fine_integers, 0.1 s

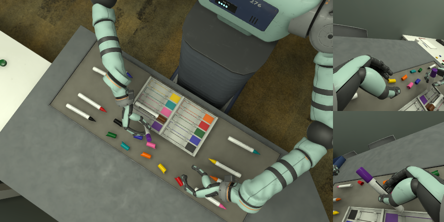R 497 -65 912, -6 91 -40, 93 -9 -34, 11, tips 12 25 105, 18 48 106, 4 49 105. L 538 135 964, -31 -83 -47, -94 20 27, 30, tips 13 -18 104, 17 -60 105, 3 -60 105. Base. Camera 560 63 1893, -16 -10 -98, -54 84 0
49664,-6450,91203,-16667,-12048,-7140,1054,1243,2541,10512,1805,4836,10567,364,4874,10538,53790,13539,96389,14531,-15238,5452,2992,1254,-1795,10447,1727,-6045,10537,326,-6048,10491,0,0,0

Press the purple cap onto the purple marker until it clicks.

47878,-8196,91043,-18871,-15150,-5581,40,1281,4002,10093,1725,3919,10232,383,4327,10297,52255,19474,94403,16414,-17540,4550,3000,1221,-1828,10450,1725,-6047,10535,329,-6105,10484,-7,-4,0
